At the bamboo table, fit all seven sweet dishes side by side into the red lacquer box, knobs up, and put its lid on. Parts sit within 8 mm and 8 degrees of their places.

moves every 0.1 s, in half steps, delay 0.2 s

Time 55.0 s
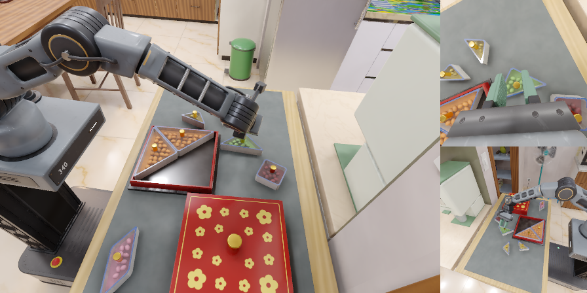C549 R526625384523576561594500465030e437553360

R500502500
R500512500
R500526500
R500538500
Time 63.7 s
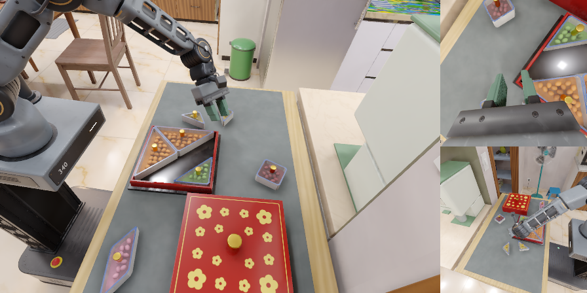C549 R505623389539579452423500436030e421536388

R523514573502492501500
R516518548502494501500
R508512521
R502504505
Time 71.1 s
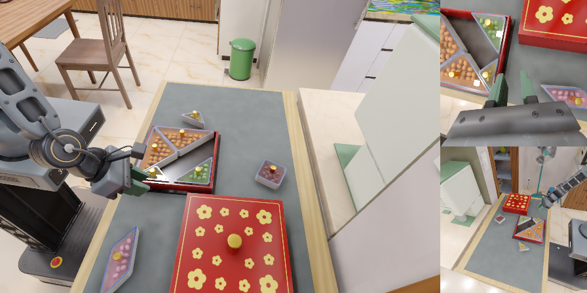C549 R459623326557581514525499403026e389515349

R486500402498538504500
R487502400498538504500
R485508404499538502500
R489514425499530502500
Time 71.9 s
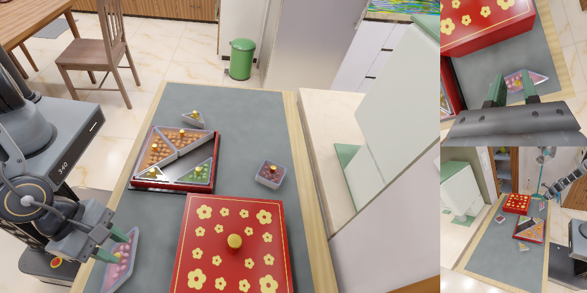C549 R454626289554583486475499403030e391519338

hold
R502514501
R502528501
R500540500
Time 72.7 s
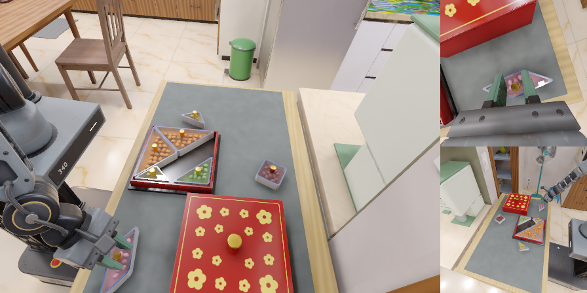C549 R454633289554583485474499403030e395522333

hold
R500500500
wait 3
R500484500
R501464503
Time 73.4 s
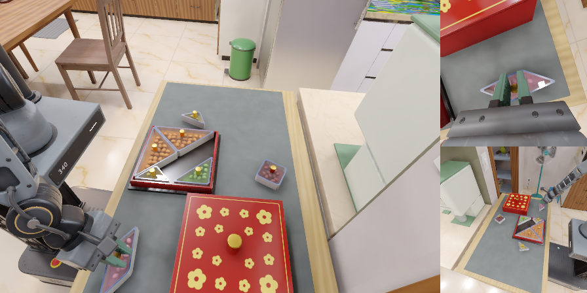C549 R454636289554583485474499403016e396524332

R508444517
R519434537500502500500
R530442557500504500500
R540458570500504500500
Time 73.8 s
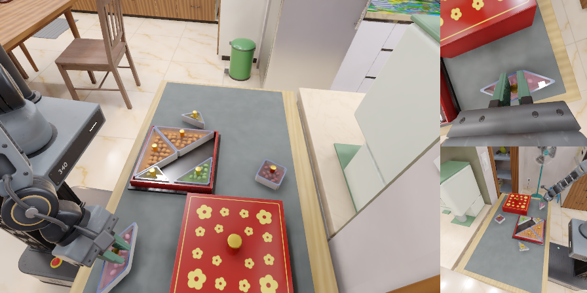C549 R454629290554583485474499403016e393520336

R543472577500504500500
R544480580501504498500
R543484582500504496500
R545488583498504495500
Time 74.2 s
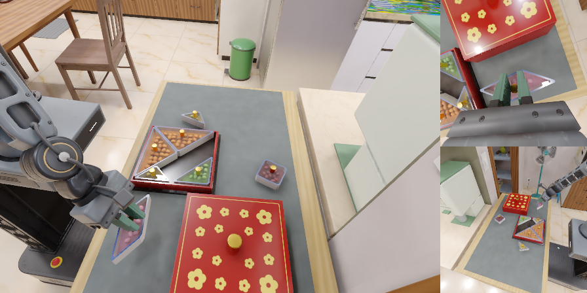C549 R461620302554583483472499404016e390515348

R545490583498504495500
R545492583500504496500
R545494581500504496500
R545496583501504498500
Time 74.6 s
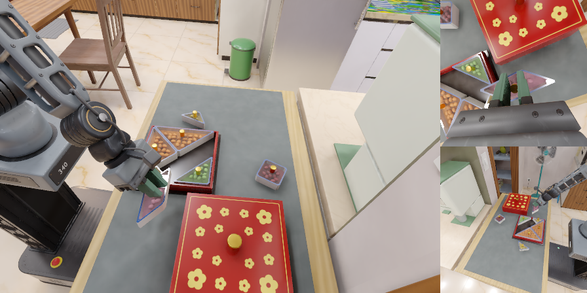C549 R471617322555581480468499405016e391514355

R548496586502504501500
R550496591502504505500
R553500595502504505500
R553502595502504505500
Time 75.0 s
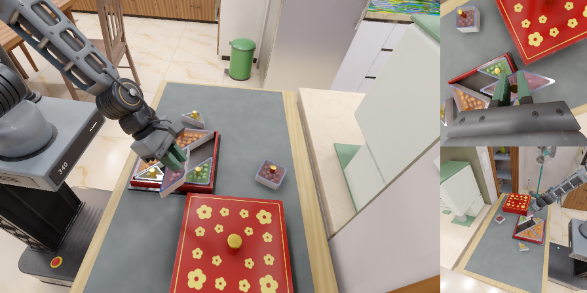C549 R480616337556580478465500406016e395515361

R551508592503506503500
R550516591
R535530565502502501500
R514540528
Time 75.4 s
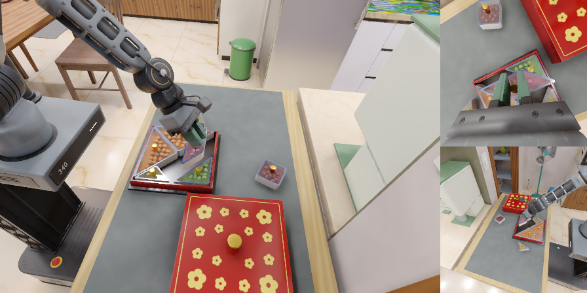C549 R492617360552583477461499408016e403518368

R503532503
hold
hold
hold
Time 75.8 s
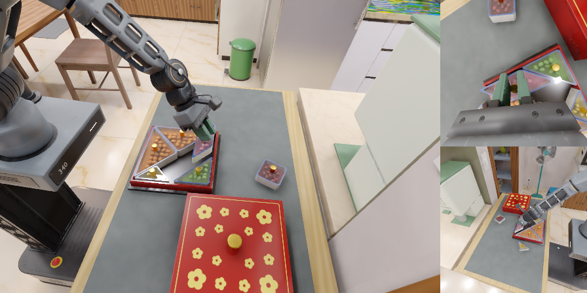C549 R497623369551583477460499408016e411523372

R498500499
hold
R500500500
R500506500500502500500
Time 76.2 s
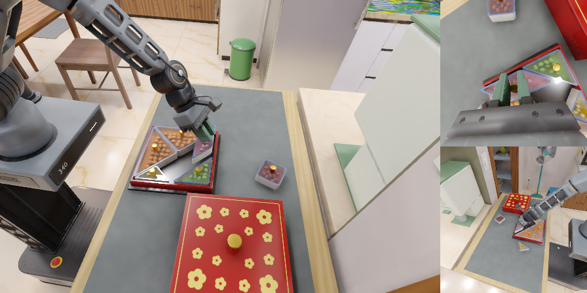C549 R497624369551583478460500408016e411523372

R500512500
R500518500
R500524500
R500532500
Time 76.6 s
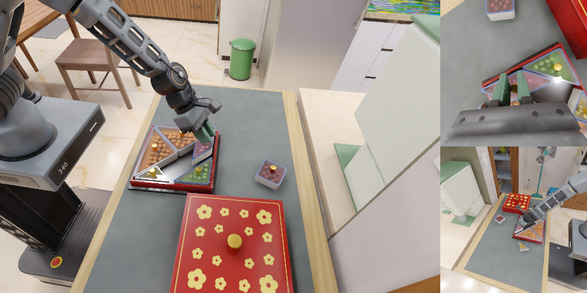C549 R497626369551583477460500409016e412524372

R501532503500498500500
R503524503
R504514502501498498500
hold
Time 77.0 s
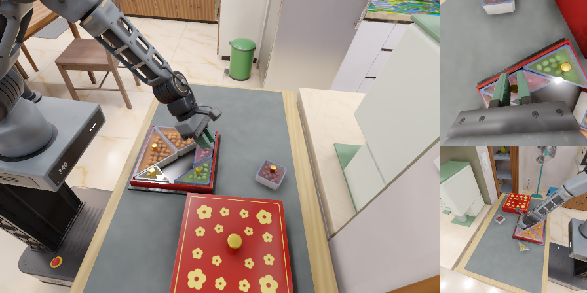C549 R497633369551583477460499408016e416527373

hold
hold
R500500500500500500510
hold
hold
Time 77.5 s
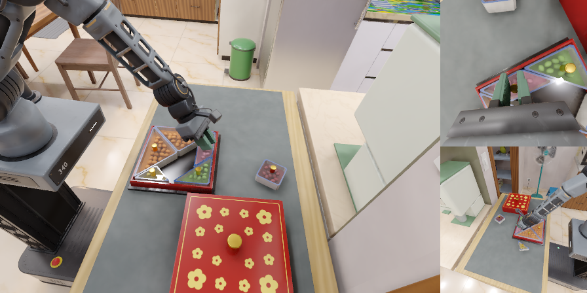C549 R498634369552583478461500408016e417528373

hold
hold
hold
R503480499
R513458495500498500500
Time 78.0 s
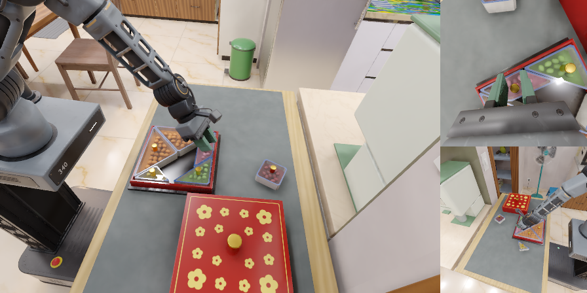C549 R498634369552583478461500408026e417528373

R545452482498496499500
R578462471499494497500
R599476462499492497500
R604484460499490497504
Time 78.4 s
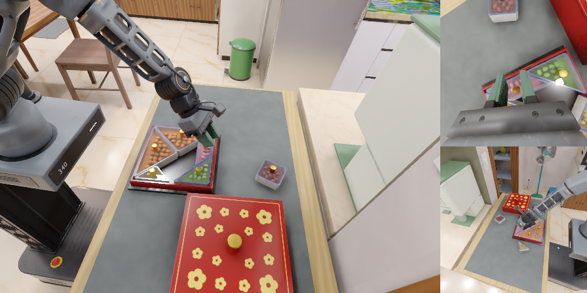C549 R502627368553582478462500407026e415526371

R605490459499490497500
R608496458497492497500
R608500458498492495500
R603504460500492496500
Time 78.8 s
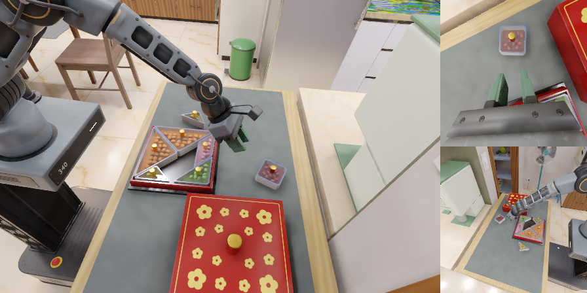C549 R520623361554582481467500406026e425535367

R580512467499492497500
R553518479
R524512491499498497500
R508504497
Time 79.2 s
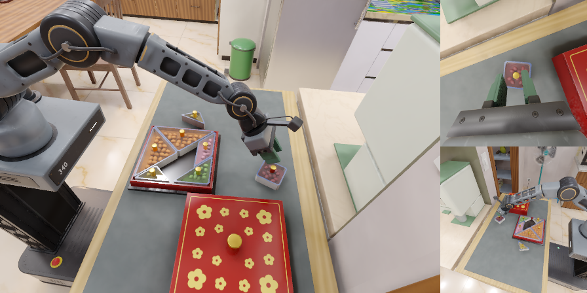C549 R544624352557581485474500404030e436552363

hold
R500502500
hold
hold
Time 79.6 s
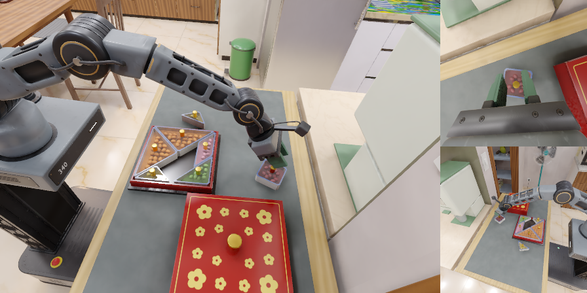C549 R547626351558580485475500403030e438557362

R500512500
R500526500
R500540500
R500542500500500500470
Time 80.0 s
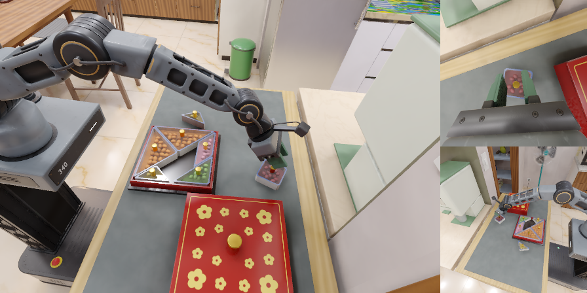C549 R547627351558580485475500403030e439557362

R500534500
R500520500
R500508500
hold
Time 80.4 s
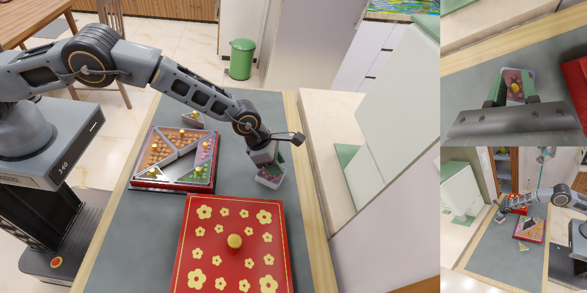C549 R547635351558580485475500403030e440561362

hold
hold
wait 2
R498478499
R494454499
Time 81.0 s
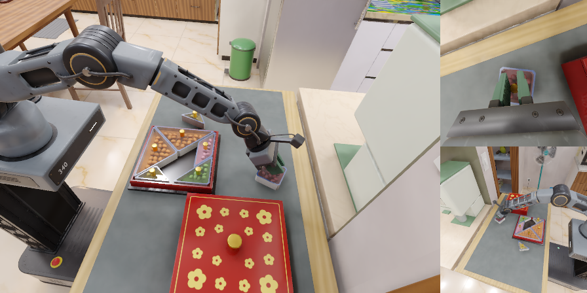C549 R547636351558580485474500403016e440562362

R471430501500504500500
R445428502500508500500
R421440501500512500500
R406460501500514500500
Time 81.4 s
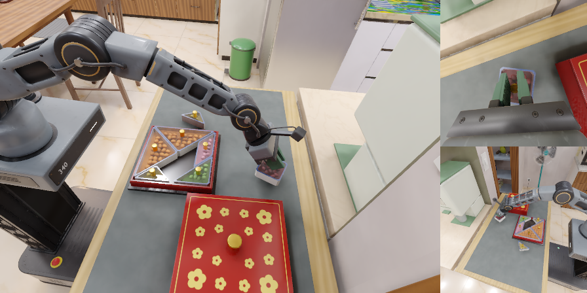C549 R545628351558580484473500404016e438554362

R400476500500514500500
R397482501500514500500
R395488500501516503500
R394490502501516503500
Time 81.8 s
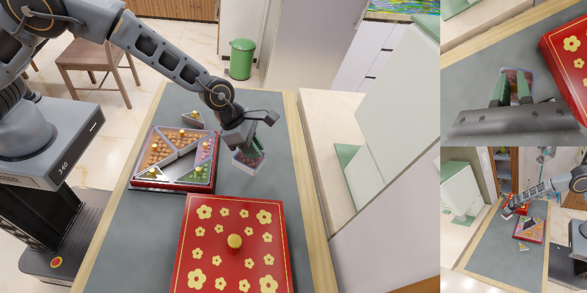C549 R526618351557579479465500406016e425535364

R396494503500516500500
R394498502500516500500
R395500500499516502500
R395504500499514502500
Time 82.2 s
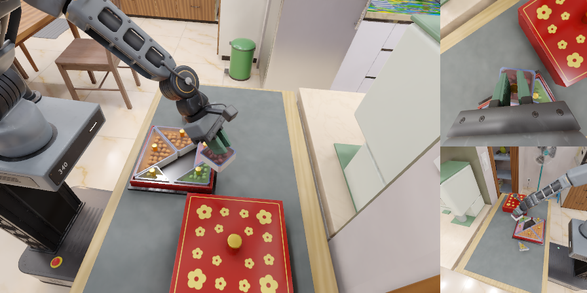C549 R504616351554579472454500411016e411523365

R404516500500514500500
R417530501500512500500
R452538501
R482536501
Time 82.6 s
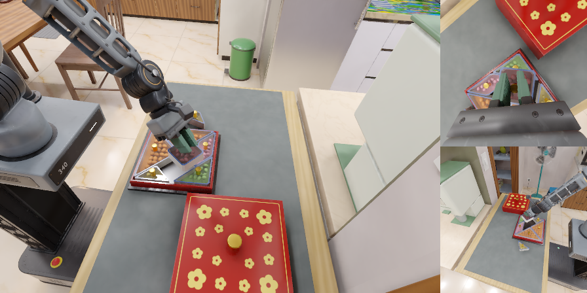C549 R482617351551579467445500416016e398516366

R498524499502502501500
hold
hold
hold
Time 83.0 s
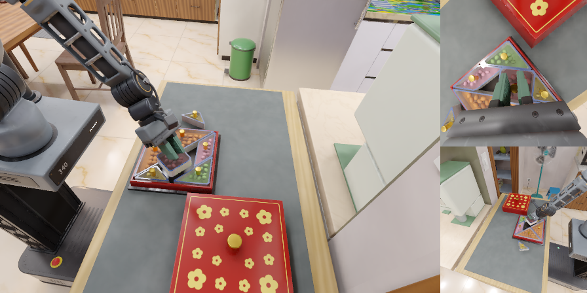C549 R476624351550579465443500418016e400517367

R500504500
R500510500
R500518500
R500524500
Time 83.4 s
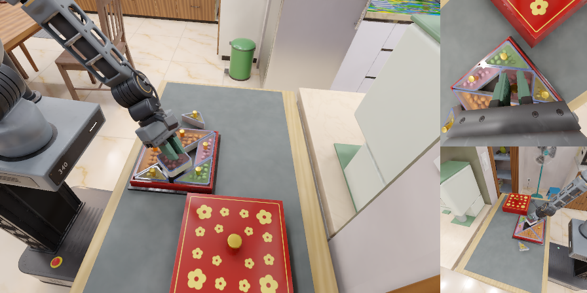C549 R476624351550579465442500418016e400517367

R498530499
R496532498
R496526498
R496516498
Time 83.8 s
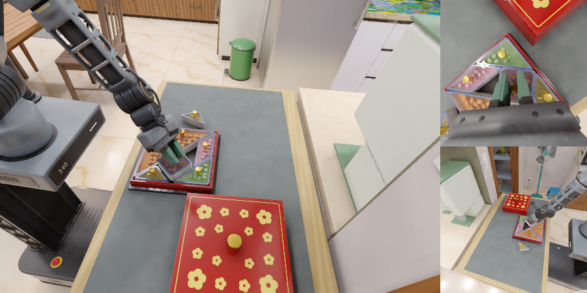C549 R476629351550579465442500418016e404519367

R496508498
hold
R500500500
hold
